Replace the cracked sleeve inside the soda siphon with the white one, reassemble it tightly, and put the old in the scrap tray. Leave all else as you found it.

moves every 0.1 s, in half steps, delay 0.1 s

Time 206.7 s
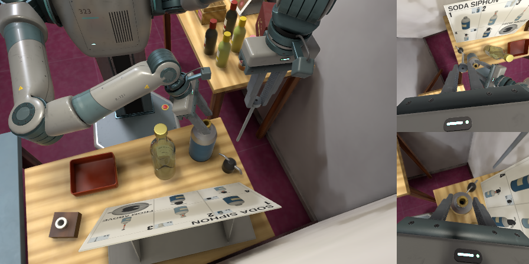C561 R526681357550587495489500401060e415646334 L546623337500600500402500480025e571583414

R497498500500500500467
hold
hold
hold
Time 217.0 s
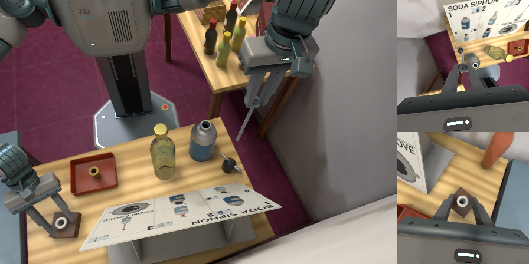C561 R414720284527587458416500445038e322677350 L546622337500600500402500480025e571583414

hold
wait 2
R500488503499500499490
R500478503
R500458503
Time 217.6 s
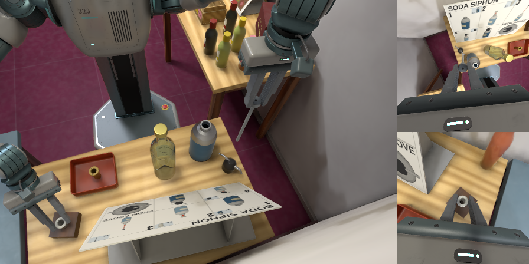C561 R414719284527586458416500445033e322677351 L546622337500600500402500480025e571583414

R500440503
R505424510501498501500
R511416521501494501500e506456479
R523408543501488501500
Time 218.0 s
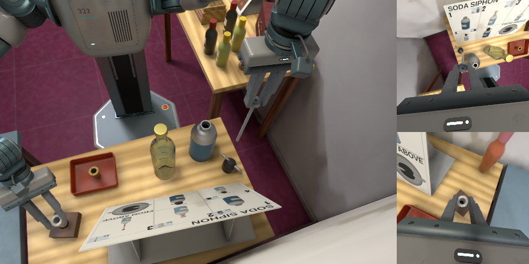C561 R415709285528586458417500445033e322674349 L546622337500600500402500480025e571583414

R530402564503484503500
R538396579503480503500
R543394586503478503500
R545394589503478503500
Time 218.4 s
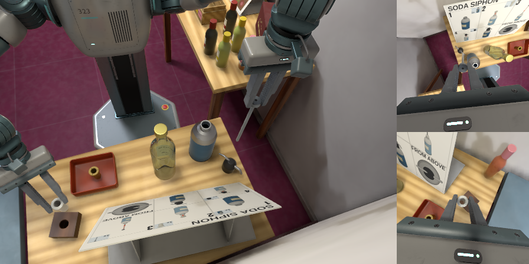C561 R420693295530587461422499437033e323665345 L546622337500600500402500480025e571583414

R547396590503478503500
R550402590503478503500
R555408590501476501500
R565422588503476500500
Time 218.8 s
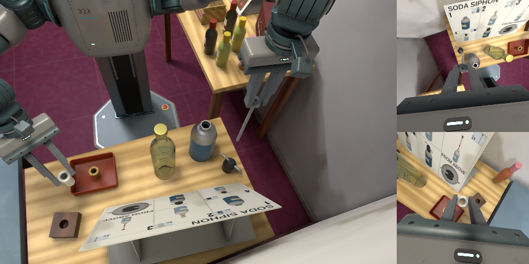C561 R428676309534588466431499428033e329657340 L546622337500600500402500480025e571583414

R575438587503478500500
R591458585503478500500e589464463
R603472583501478501500e588452465
R612486583501476501500e595452469
